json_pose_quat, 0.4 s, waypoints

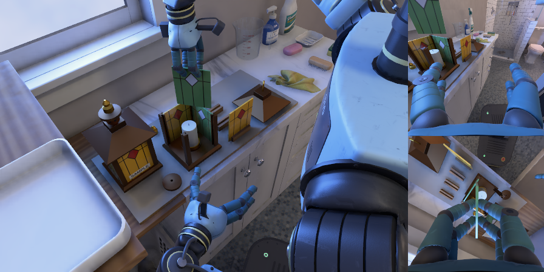R 434 -148 295, -5 -4 -100, -17 98 -3, 0, tips 19 -5 130, 19 9 130, -19 8 131, -19 -6 131. L 274 55 151, -1 -97 -24, -100 1 0, 112, tips 19 66 131, 19 -66 131, -19 -66 131, -19 66 131. Base. Camera 152 367 700, 30 -59 -74, -92 -40 -6
{"right": {"position": [0.434, -0.148, 0.295], "rotation": [0.027, 0.087, -0.996, 0.018], "gripper": 0.000, "thumb": [0.019, -0.005, 0.130], "index": [0.019, 0.009, 0.130], "middle": [-0.019, 0.008, 0.131], "ring": [-0.019, -0.006, 0.131]}, "left": {"position": [0.274, 0.055, 0.151], "rotation": [0.438, 0.554, -0.559, 0.435], "gripper": 0.112, "thumb": [0.019, 0.066, 0.131], "index": [0.019, -0.066, 0.131], "middle": [-0.019, -0.066, 0.131], "ring": [-0.019, 0.066, 0.131]}, "base": [0.000, 0.000, 0.000]}

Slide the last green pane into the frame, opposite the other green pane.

{"right": {"position": [0.464, -0.083, 0.298], "rotation": [0.020, -0.190, -0.982, 0.000], "thumb": [0.019, 0.009, 0.123], "index": [0.019, -0.013, 0.118], "middle": [-0.019, -0.015, 0.117], "ring": [-0.019, 0.017, 0.117]}}
